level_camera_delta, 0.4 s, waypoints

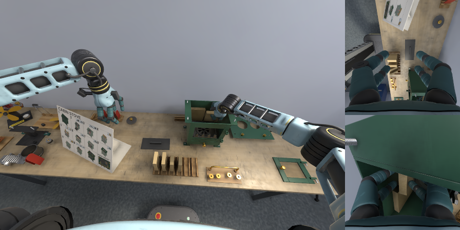R 260 571 498, 4 85 53, -5 53 -85, 24, tips 19 -20 131, 19 20 131, -19 21 131, -19 -20 131. L -243 400 338, 0 100 0, 6 0 100, 55, tips 18 36 131, 19 -35 131, -19 -36 131, -19 36 131. Base. Camera 786, 0 77 64, 100 0 0

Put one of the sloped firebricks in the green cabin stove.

R494416480490504502503t500498500i500501500m500501500r500499500 L500500500500500500501t500500500i500500500m500500500r500500500 B500500500
